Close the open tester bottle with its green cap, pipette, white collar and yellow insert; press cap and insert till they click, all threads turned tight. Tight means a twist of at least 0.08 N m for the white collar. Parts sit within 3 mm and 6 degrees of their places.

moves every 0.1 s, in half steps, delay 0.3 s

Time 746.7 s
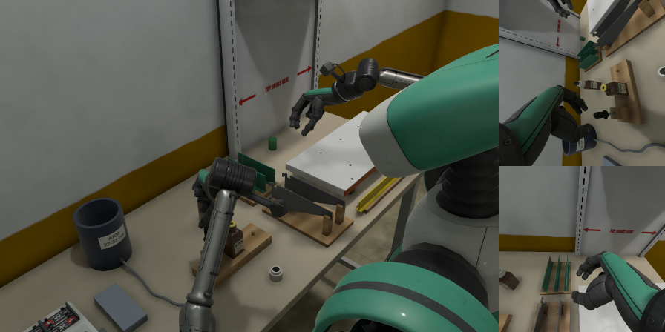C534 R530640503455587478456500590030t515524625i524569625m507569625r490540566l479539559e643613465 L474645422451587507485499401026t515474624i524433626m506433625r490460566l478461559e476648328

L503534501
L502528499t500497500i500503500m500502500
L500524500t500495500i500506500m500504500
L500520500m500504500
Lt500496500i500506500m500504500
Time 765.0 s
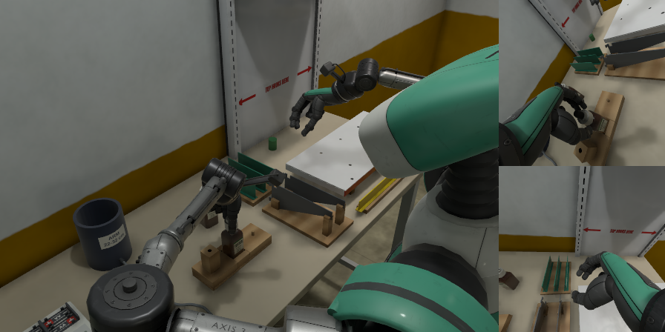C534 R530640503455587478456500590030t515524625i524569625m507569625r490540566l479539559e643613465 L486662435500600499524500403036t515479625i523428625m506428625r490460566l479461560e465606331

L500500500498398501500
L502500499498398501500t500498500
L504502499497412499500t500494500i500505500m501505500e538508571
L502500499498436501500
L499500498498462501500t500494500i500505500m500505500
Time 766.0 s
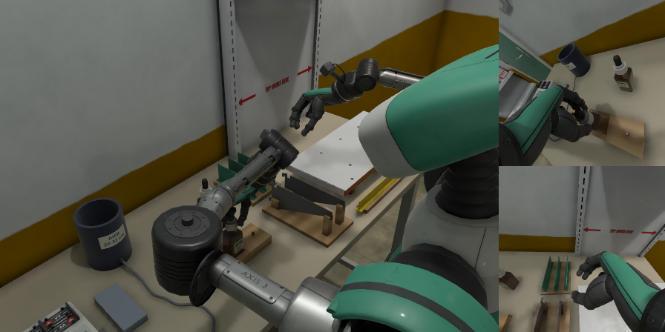C534 R530640503455587478456500590030t515524625i524569625m507569625r490540566l479539559e643613465 L486661436499600500600501501025t514473625i524433626m506434626r490460566l479461560e477606358

Lt501489498i499504499
L500500500m500504499r500500497l501500497
Li499505499r500500497l501499498
Lr500500497l501499498
Lr500500497l500500498
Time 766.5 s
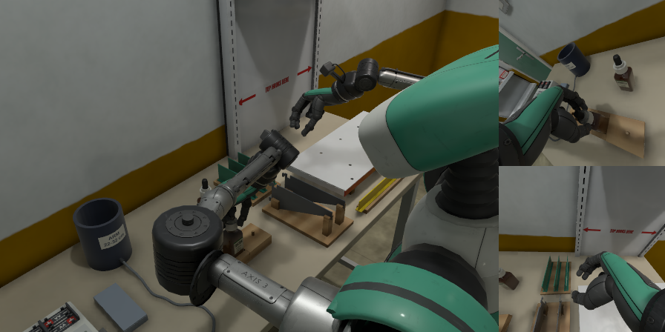C534 R530640503455587478456500590030t515524625i524569625m507569625r490540566l479539559e643613465 L486662436500600499600500501024t515472624i524433625m507434625r490460563l479461557e477606359

Lr500500497l500500498
L500502500500504500500
L500502500499520498500r500499497l500499498
L500502500499542498500
L498502501500568500500t501489497m499504498l500499498e468488446
L498502501500590500500t501488497i499506498m499505498r499499499
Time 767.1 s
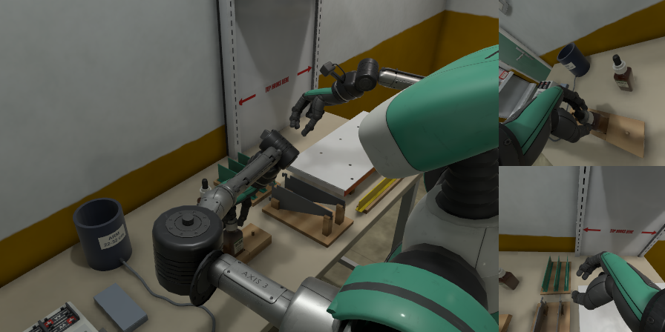C534 R530640503455587478456500590030t515524625i524569625m507569625r490540566l479539559e643613465 L486662436500600499600500500024t515472624i524433625m507434625r490460559l479460554e477606359

L500502500500600500500i499507498l500499499
L499502498502600499500t501488497r499499499e467500419
L500502500502600499500r500498499
L500502500500600500500
L500502500500596500500e489504453
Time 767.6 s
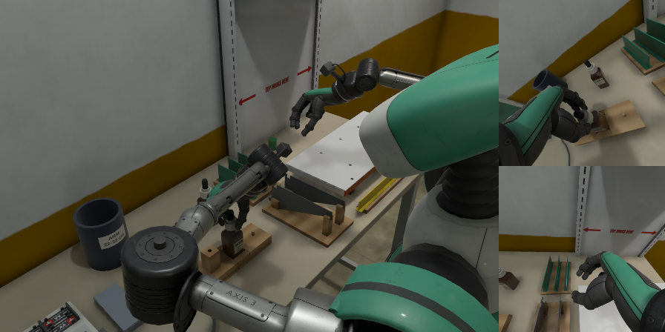C534 R530640503455587478456500590030t515524625i524569625m507569625r490540566l479539559e643613465 L486662436500600499579499439023t515472624i524433625m506435625r490458557l478458551e469605344

L500502500501590497500e494500472
L500502500501586497500
L500502500502584499500
L500502500500586500500
L500504500499594498500
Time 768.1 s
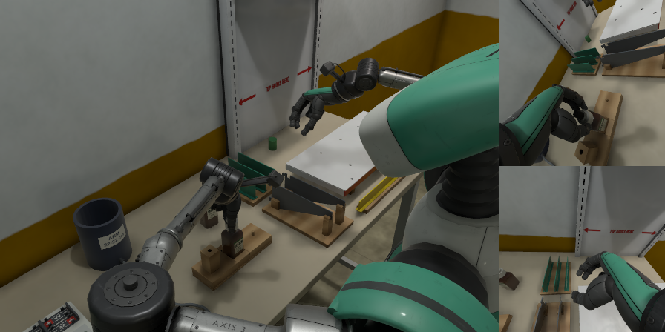C534 R530640503455587478456500590030t515524625i524569625m507569625r490540566l479539559e643612465 L487662436499600498502498400023t515472624i524433625m506435625r490457556l478458551e465605331

L502504499499600498500
L504504499499600498500e530518578
R500500500 L504504499499600498500
L504504499498602501500e553492600
L504502499498592501500
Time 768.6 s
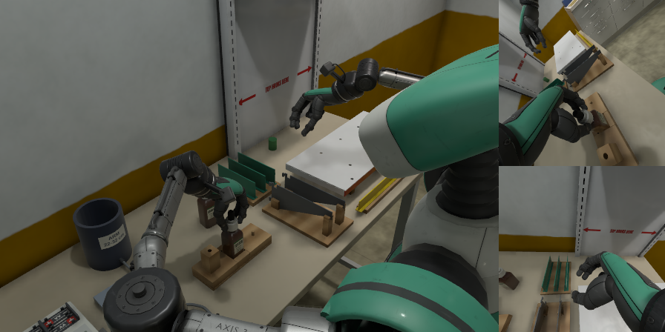C534 R530640503455587478456500590030t515524625i524569625m507569625r490540566l479539559e643613465 L486662436500600500426500433023t515472624i524433625m506435625r490457556l478458551e467615339

L502502499498570501500
L501502497498544501500t500493498i500503499m500502499
L501500497498520501500t500499500i500501500m500501500
Lt500501500i500499500m500499500
Lt500501500i500498500m500498500
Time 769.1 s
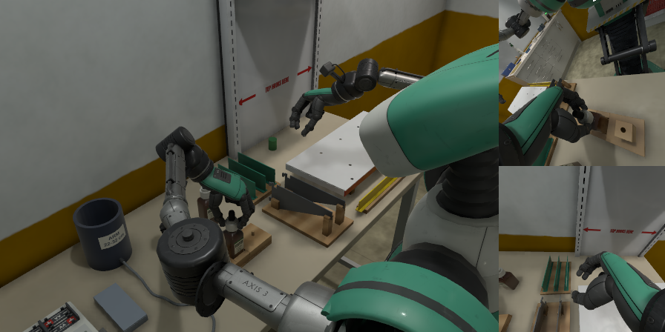C534 R530640503455587478456500590030t515524625i524569625m507569625r490540566l479539559e643613465 L487662436501600501400501509023t515472624i524434625m506435625r490457556l478458551e480614362

Lt500502500i500497500m500497500
Lt500502500i500497500m500497500
Lt500505500i500496500m500496500r500501502l500501501
Lt500504500i500498500m500496500r500502506l501502505
Lr500502504l500501503
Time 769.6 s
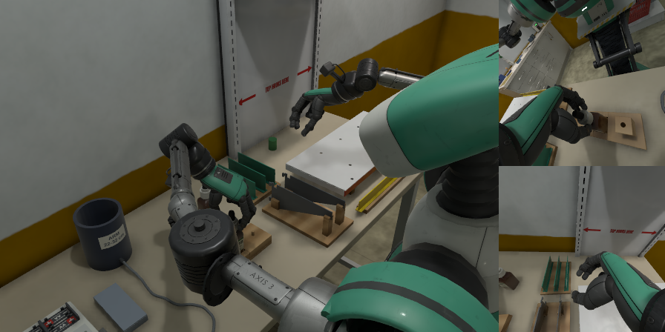C534 R530640503455587478456500590030t515524625i524569625m507569625r490540566l479539559e643613465 L487662436501600500402501518028t515475625i524431625m506433625r490457556l478458551e482613365

L499500498500494500500r500503504l501502505
L500498500500478500500r500502504l500501504e479496478
L498498501500456500500
L497498499500430500500
L499498498500410500500t500499500r500500502l501500502e443504406
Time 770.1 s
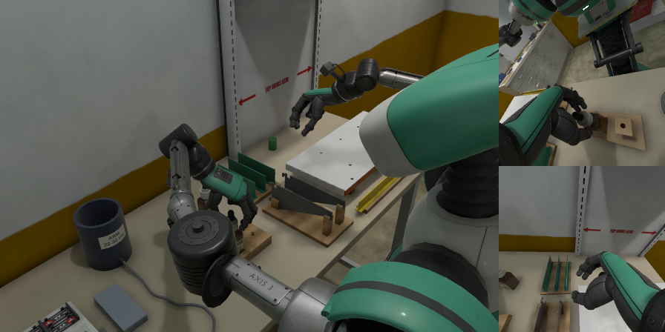C534 R530640503455587478456500590030t515524625i524569625m507569625r490540566l479539559e643613465 L487662436501600500401501511036t515479625i524428625m506428625r490460562l479461557e480613362

L499498498502400499500
L500498500502398499500r500499501
L500498500502400499500r500499501e472472421
L501496502502404499500
L500496500502410499500
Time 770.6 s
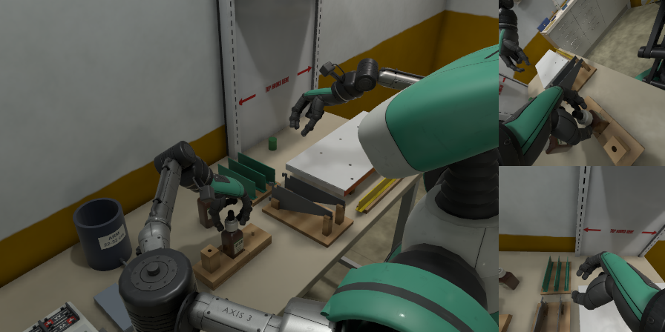C534 R530640503455587478456500590030t515524625i524569625m507569625r490540566l479539559e643613465 L486662436500600499424499436035t515479625i524428625m506428625r490460565l479461560e467613340

L500498500502416499500
L500498500502420499500
L502500499502420499500e501500504
L502500499500418500500e502524516
L500500500499408498500
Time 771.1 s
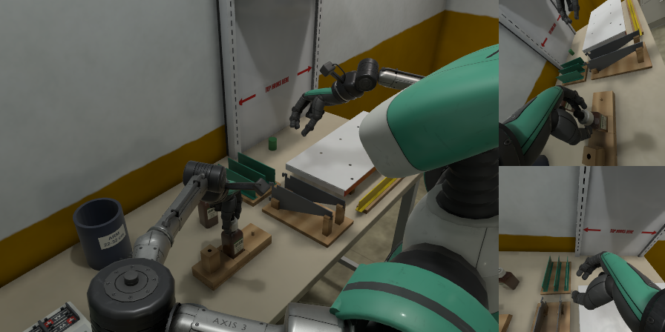C534 R530640503455587478456500590030t515524625i524569625m507569625r490540566l479539559e643613465 L486662436500600499496499400035t515478625i524428625m506428625r490460566l479461560e465601331

L499500503500402500500
L499498503500400500500e523494570
L501498502500398500500
L502500499498398501500e539500584
L502502499497406499500t500495500i500503501m501503501e544494580
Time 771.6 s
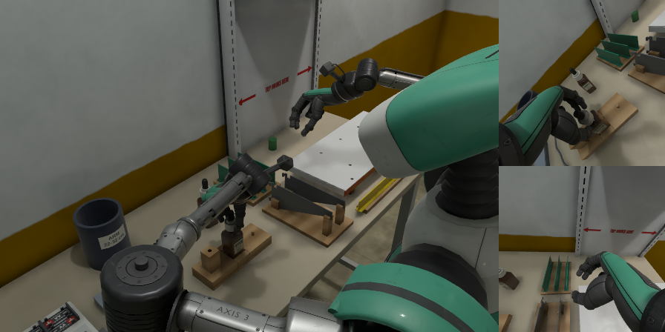C534 R530640503455587478456500590030t515524625i524569625m507569625r490540566l479539559e643613465 L486662436500600500565500424035t515478625i524428625m506428625r490460566l479461560e466604337

L501502497496426499500t500494500i500504501m501504501
L501500497496450501500i500505500m500504500
L501500497498474501500t500495500i500507500m500506500
Lt500500499i500507500m500506500
Li499502500
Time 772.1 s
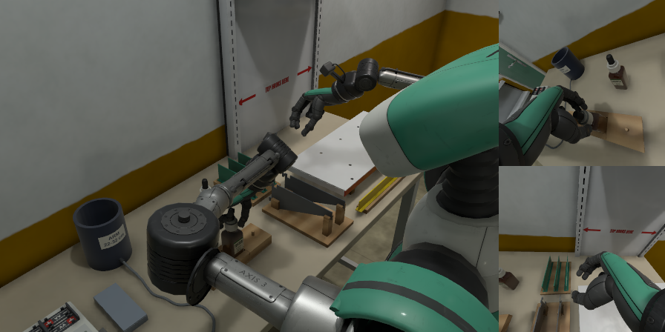C534 R530640503455587478456500590030t515524625i524569625m507569625r490540566l479539559e643613465 L486662436500600500600500494028t515474625i524431626m507431626r490460566l479461560e475603356

Lt501495499i499503499m500501499
L503500501500504500500t501489498i499504498m500501498r500500498l500500498
L503500501500520500500t501484497i499506498m500503498r500500497l500500497
L500500500500540500500i499508498m500505498
L497502499500566500500t501487497r500500497l501500497e469486449
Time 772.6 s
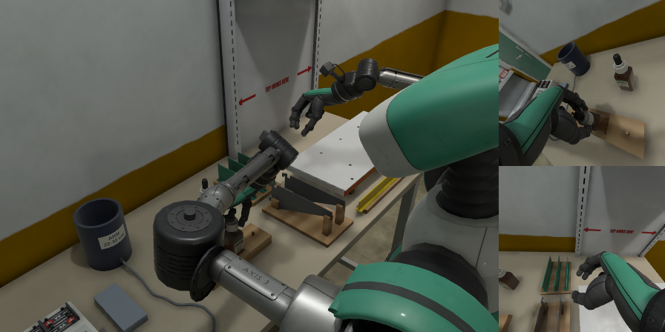C534 R530640503455587478456500590030t515524625i524569625m507569625r490540566l479539559e643613465 L486662436500600499600500501025t515474624i524434626m506435625r490460566l479461560e477604359

L497502499500588500500r500500497
L500500500500598500500l501499498
L500500500500600500500r500500497l500500498e467498420
L500502500501600497500
L500500500501600497500r500500497l500500498
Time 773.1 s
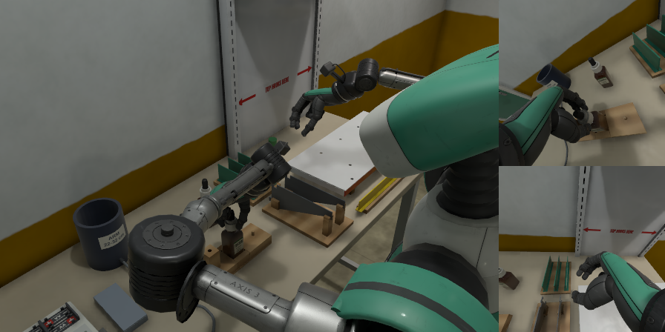C534 R530640503455587478456500590030t515524625i524569625m507569625r490540566l479539559e643613465 L486663436500600499585500448023t515473624i524434626m507435625r490460561l479461556e471602349

L500500500502594499500e488508453
L500502500502586499500e494500477
L500502500500582500500r499499499l500499498
L500502500500582500500
L500502500500586500500
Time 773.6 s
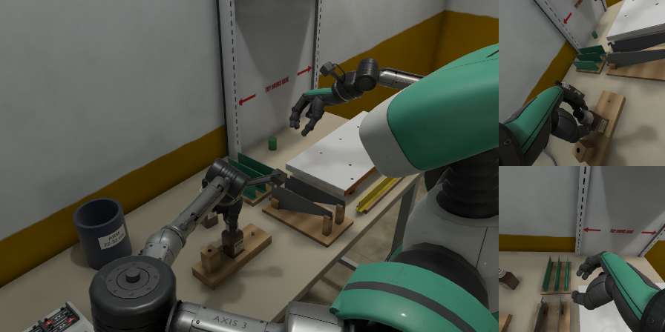C534 R530640503455587478456500590030t515524625i524569625m507569625r490540566l479539559e643613465 L487663436500600499512499401023t515473624i524434626m507435625r491460558l479460553e465603332

L500502500499592498500r500499499l500499499
L502502499499598498500e519538559
L502502499500602500500
L502502499500602500500r500498499
L502502499500600500500e550502597
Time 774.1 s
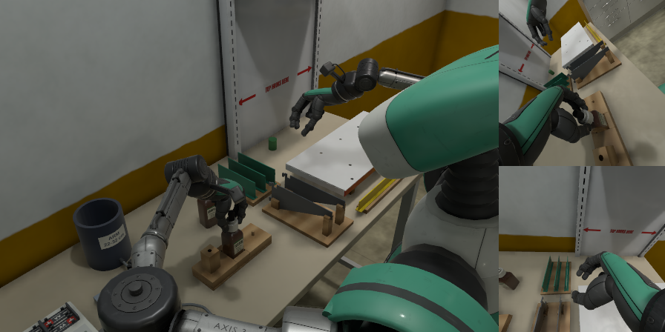C534 R530640503455587478456500590030t515524625i524569625m507569625r490540566l479539559e643613465 L487663436500600499436499423023t514473624i524434626m507435625r490459557l478459551e466611335

L501502497500594500500e556484597
L501502497499574503500
L499502498499548503500t501492498i499505498m500503499
L499500498499524503500t500498500i500501500m500501500
Lt500501500i500499500m500499500
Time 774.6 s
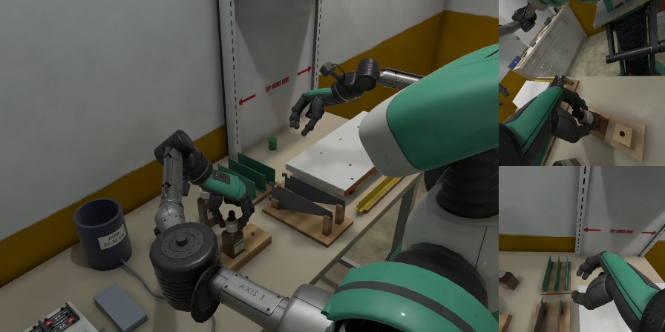C534 R530640503455587478456500590030t515524625i524569625m507569625r490540566l479539559e643613465 L487663436502600500400502502023t514473624i524434626m507435625r490457556l478458551e476613358

Lt500501500i500498500m500498500
Lt500502500i500498500m500497500
L500500500500500500500t500502500i500497500m500497500
Lt500505500i500494500m500495500r500501502l500501501
Lt501504500r500504504l501502505
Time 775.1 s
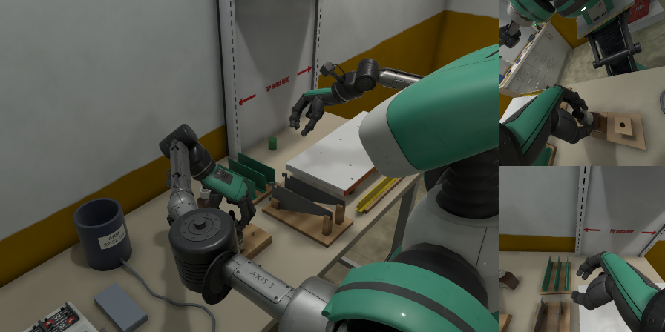C534 R530640503455587478456500590030t515524625i524569625m507569625r490540566l479539559e643613465 L487663436501600500402501518028t514475625i524432626m507433625r490457556l478458551e482612364

Li500497500r500501505l500501504
Lt501500500r500501503l501502504
L500498500500484500500r500499505l500501504
L500498500500466500500l501501504
L497500499500440500500i500501499e454502436
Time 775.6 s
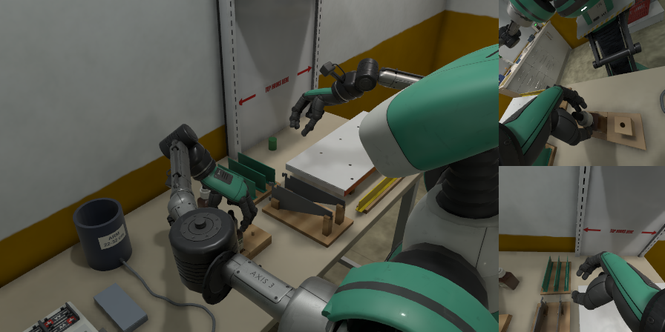C534 R530640503455587478456500590030t515524625i524569625m507569625r490540566l479539559e643613465 L487663436501600500402501518037t515479625i524427626m507428625r490459560l478460555e482613365

L497500499500414500500r500500502
L499498498500402500500l500500501
L500498500502400499500e455486405
L500498500502402499500r500501501
L500498500502404499500
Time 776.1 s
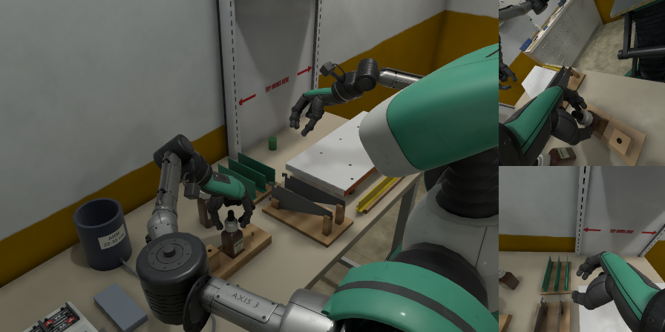C534 R530640503455587478456500590030t515524625i524569625m507569625r490540566l479539559e643613465 L486663436500600499406499466036t515479625i524428625m507428625r490459565l479461559e473613352

L500496500502410499500e488452453
L500496500502418499500
L502498499502422499500
L502500499502422499500e503474501
L503498501500420500500e501510508
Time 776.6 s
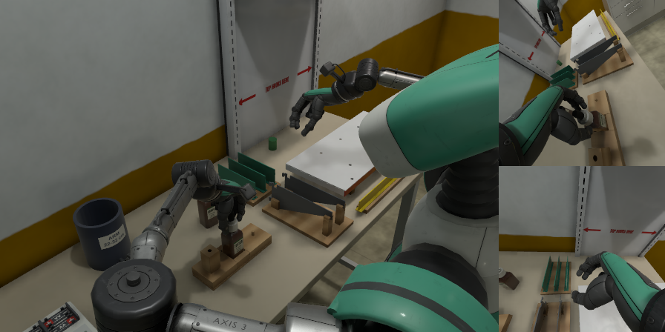C534 R530640503455587478456500590030t515524625i524569625m507569625r490540566l479539559e643613465 L487663436500600499466499406036t515479625i524428625m507428625r490460566l479461560e465606333

L500500500500414500500
L498498501500406500500
L498500501500400500500
L501498502500398500500e527496575
L501500502498398501500
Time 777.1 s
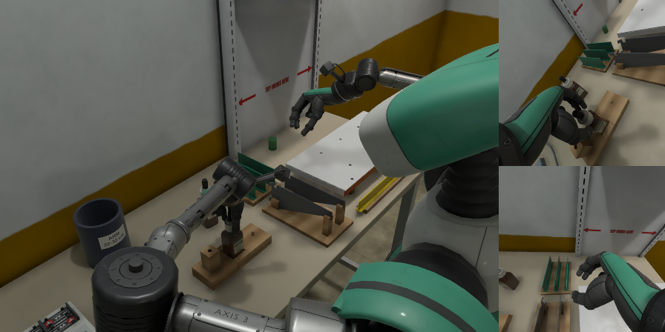C534 R530640503455587478456500590030t515524625i524569625m507569625r490540566l479539559e643613465 L486663435500600499540500409036t515479625i524428625m507428625r490460566l479461560e465601333

L500500500498398501500t500499500i500499500e540506583
L502500499497412499500t500494500i500504500m500505500
L502500499497436499500
L501500497498462501500t500495500m500505500
L501500497498484501500t500495500i500504500m500505500
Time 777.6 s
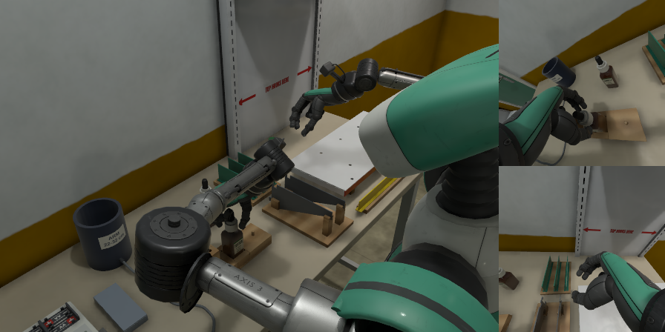C534 R530640503455587478456500590030t515524625i524569625m507569625r490540566l479539559e643613465 L486663436500600500597500477036t515478625i524428625m507428625r490460566l479461560e473601352

Lt500500499m499500500
Li500504501
Lt500495499i499500500m500503499
L500502500500510500500t501487497i499503499m500507498r500499498l500499498
L500502500500528500500r500500497l501500497e486492478
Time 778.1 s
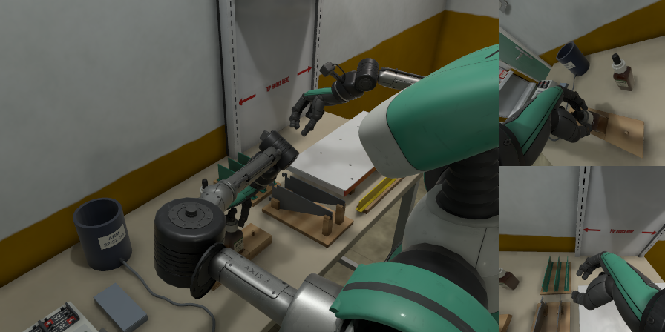C534 R530640503455587478456500590030t515524625i524569625m507569625r490540566l479539559e643613465 L486662436500600499600500501026t515474625i524433625m506432626r490460566l479461560e477603359

L499502498500554500500t501487497i499505498m500507498
L497502499500578500500t501487497i499506499r500500497l501499497e465486438
L497502499500594500500t501486497m500508498r500500497l501500497
L500502500500600500500t501484495i499506498m500508497e463498420
L500502500502600499500t501482495i499508498m500509497r500500497l500500498
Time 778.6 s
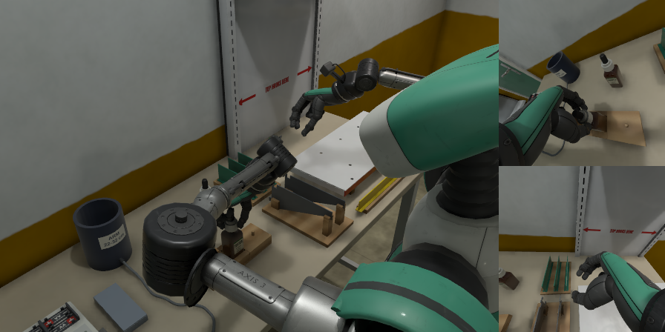C534 R530640503455587478456500590030t515524625i524569625m507569625r490540566l479539559e643613465 L486663436500600499596500472023t516472624i523434625m506434625r490460563l479461557e474602355

L500502500502600499500t501481495l500500498e478504432
L500502500500596500500r500499497
L500502500500590500500l500499498e492504465
L498502501501584497500
L498502501501582497500m499510496r499499498
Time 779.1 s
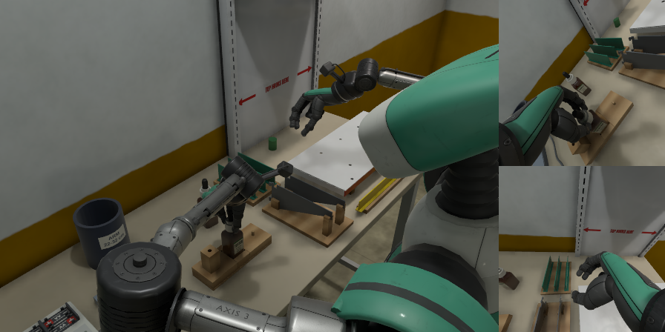C534 R529640503455587478456500590030t515524625i524569625m507569625r490540566l479539559e643613465 L487663436499600499536499407023t516472624i524434625m506434625r491460559l479461553e466601335

L498502501501580497500e500532511
L500502500500584500500t500482494r499499499l500499499
L501502502500590500500e512538545
L501502502499596498500
L503502501499598498500r500498499
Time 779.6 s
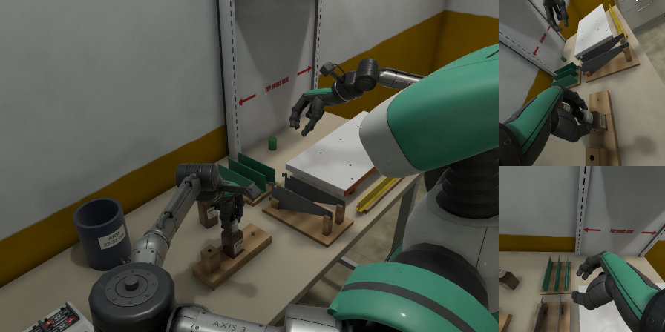C534 R530640503455587478456500590030t515524625i524569625m507569625r490540566l479539559e643613465 L487663435500600499460499408022t516471624i524434625m505434625r490459556l479459551e465606331

L504504499498600501500e541514596
L504502499498602501500
L504502499497590499500
L504502499497568499500t497482494m501508497
L503500497498542501500t495482495
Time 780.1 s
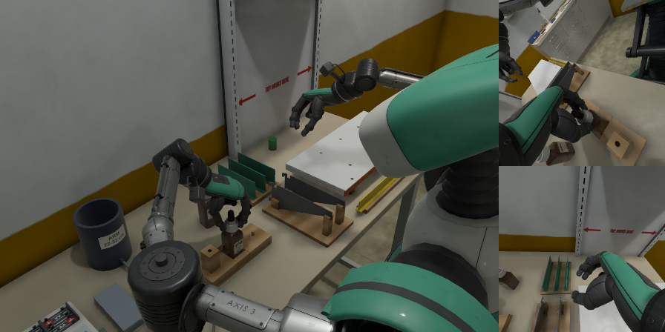C534 R530640503455587478456500590030t515524625i524569625m507569625r490540566l479539559e643613465 L486663436500600500403500474023t517472624i523433625m505435625r490457556l478459551e471613349

L505500496498520501500
Lt491482495i499509497m501506498
hold
Lt490482494i500508497
hold
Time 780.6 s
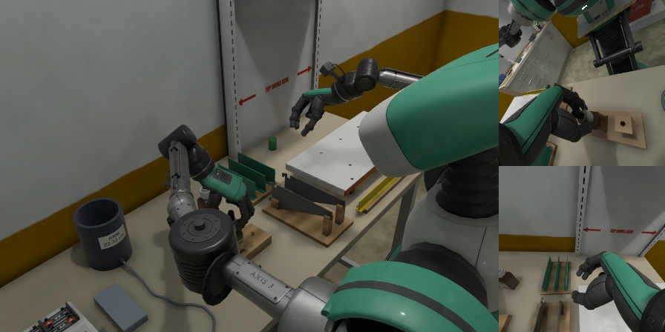C534 R530640503455587478456500590030t515524625i524569625m507569625r490540566l479539559e643613465 L486663436501600501402501517021t521472624i523434625m505436624r490457556l478459551e482613365

R503500501
R505500507500504500500 Lt489482494i499507498
R507502514498506501500
R509504520498508501500
R513508523498512501500e499512498
R514510527498514501500e499518498 Le501494502
R513510531496514501500e499520498
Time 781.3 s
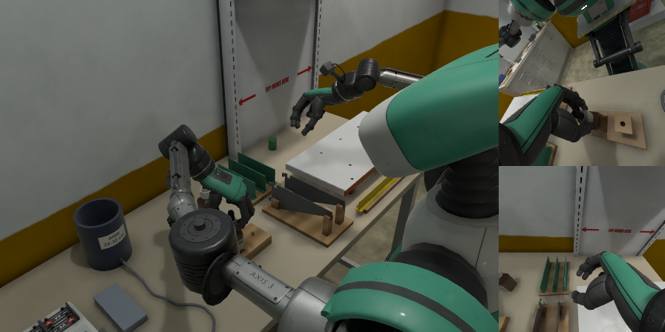C534 R530640505454586479458500591030t515524625i524569625m507569625r490540566l479539559e643613465 L486663436501600500402501517021t519472625i524435625m505436625r490457556l478459551e482613365

R514510533496516501500e496518499 L503500497
R515516535494518500500e494516502
R513518536494520502500e492516503
R513522536494520502500e489520504
R508520535494520502500e487520505
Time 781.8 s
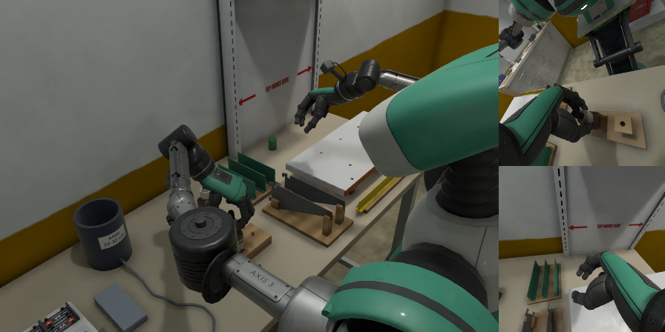C534 R534643514451585482471503596030t515524625i524569625m507569625r490540566l479539559e642618465 L486663436501600500401501517022t518472624i524434625m505436625r490457555l478459551e482612365

R506526534494520500500e483522506
R501524533496520499500e479524507
R498524530496518499500e477522508
R492524526496518499500e474520509
R486520526496518499500e472518510
